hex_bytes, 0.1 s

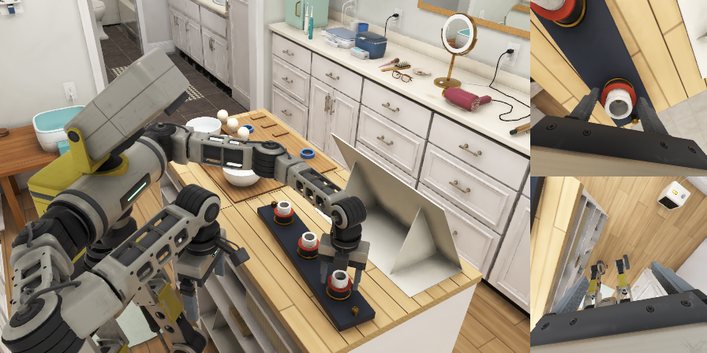R -113 670 611, 0 100 0, -33 0 -94, 110. L 181 816 777, 0 100 0, 95 0 -31, 67. Base. Camera 881, 0 55 83, 100 0 0

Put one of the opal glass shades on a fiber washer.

8008008008008008000007FF80077480080080058E800800800
